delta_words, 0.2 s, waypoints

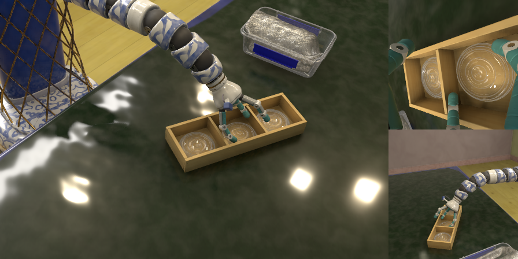R 239 1057 1019, 65 71 -28, -65 71 28, 112, tips 0 -64 147, 55 32 147, -56 33 147. Camera 1951, 6 73 68, 100 -8 0

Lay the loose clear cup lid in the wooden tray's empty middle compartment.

R left 2 up 31 away 1 open 12t500491500i507504500m493504500
